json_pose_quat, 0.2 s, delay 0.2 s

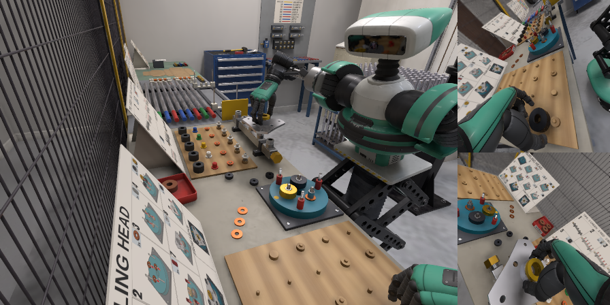R 406 -167 155, 0 1 -100, 90 44 0, 39, tips 15 19 124, 24 73 125, 6 73 125, -10 43 55, -22 42 51. L 402 473 30, -1 -1 -100, -50 87 0, 42, tips 15 -8 124, 15 -86 125, 6 -43 75, -10 -41 66, -22 -39 59. Base. Camera 807 591 480, -29 -83 -48, -95 32 1
{"right": {"position": [0.406, -0.167, 0.155], "rotation": [0.001, -0.528, -0.849, -0.003], "gripper": 0.039, "thumb": [0.015, 0.019, 0.124], "index": [0.024, 0.073, 0.125], "middle": [0.006, 0.073, 0.125], "ring": [-0.010, 0.043, 0.055], "little": [-0.022, 0.042, 0.051]}, "left": {"position": [0.402, 0.473, 0.030], "rotation": [0.004, 0.258, -0.966, 0.002], "gripper": 0.042, "thumb": [0.015, -0.008, 0.124], "index": [0.015, -0.086, 0.125], "middle": [0.006, -0.043, 0.075], "ring": [-0.010, -0.041, 0.066], "little": [-0.022, -0.039, 0.059]}, "base": [0.000, 0.000, 0.000]}

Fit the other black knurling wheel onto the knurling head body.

{"right": {"position": [0.406, -0.167, 0.157], "gripper": 0.024, "thumb": [0.018, 0.053, 0.113], "index": [0.022, 0.055, 0.120], "middle": [0.005, 0.058, 0.119], "ring": [-0.010, 0.044, 0.055]}, "left": {"position": [0.402, 0.473, 0.020], "gripper": 0.040, "thumb": [0.015, -0.010, 0.124], "index": [0.015, -0.083, 0.125], "ring": [-0.010, -0.041, 0.065], "little": [-0.021, -0.039, 0.059]}}
